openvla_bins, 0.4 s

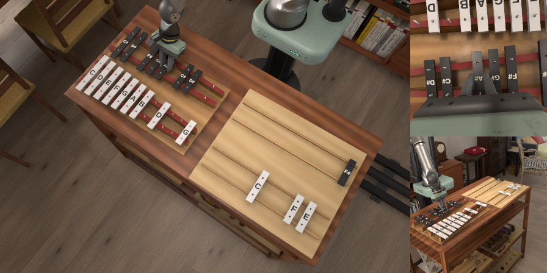R -141 -258 1186, -17 58 79, -83 -52 21, 22. Base. Camera 1942, -2 -33 -94

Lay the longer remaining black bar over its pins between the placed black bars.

128 128 128 128 128 128 85 128 128 128
